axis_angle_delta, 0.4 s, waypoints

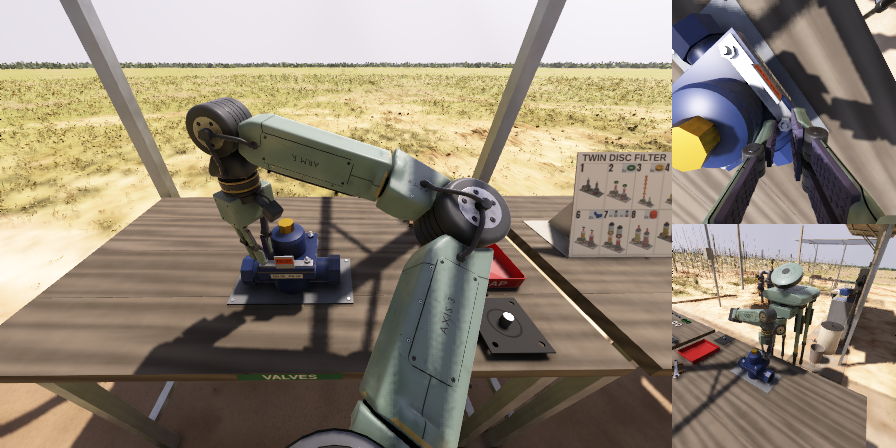R 596 151 147, 3 -3 -100, -80 60 -4, 14. Base. Camera 244 -1 465, 81 -1 -58, -1 -100 0

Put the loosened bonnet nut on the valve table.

position: 0.0 0.0 0.0; rotation: 0.02 -0.02 -1.00 22.7; gripper: 1.8
base: 0.0 0.0 0.0
